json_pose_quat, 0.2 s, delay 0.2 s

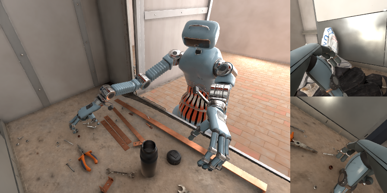R 937 -270 58, 0 0 -100, 94 -34 0, 108, tips 16 22 127, 26 155 127, 7 155 127, -9 63 72, -21 61 62. L 788 311 256, 53 -31 -79, -71 -67 -22, 104, tips 16 -29 126, 25 -149 127, 6 -149 127, -11 -150 122, -28 -153 106. Camera 1116 396 668, -59 -58 -56, -70 72 -1
{"right": {"position": [0.937, -0.270, 0.058], "rotation": [0.000, 0.817, 0.576, 0.001], "gripper": 0.108, "thumb": [0.016, 0.022, 0.127], "index": [0.026, 0.155, 0.127], "middle": [0.007, 0.155, 0.127], "ring": [-0.009, 0.063, 0.072], "little": [-0.021, 0.061, 0.062]}, "left": {"position": [0.788, 0.311, 0.256], "rotation": [0.026, 0.856, -0.404, 0.322], "gripper": 0.104, "thumb": [0.016, -0.029, 0.126], "index": [0.025, -0.149, 0.127], "middle": [0.006, -0.149, 0.127], "ring": [-0.011, -0.150, 0.122], "little": [-0.028, -0.153, 0.106]}}

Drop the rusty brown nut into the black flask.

{"right": {"position": [0.938, -0.270, 0.052], "index": [0.026, 0.156, 0.127], "little": [-0.021, 0.061, 0.063]}, "left": {"thumb": [0.016, -0.029, 0.127], "index": [0.025, -0.149, 0.128], "middle": [0.007, -0.150, 0.127], "little": [-0.028, -0.153, 0.105]}}
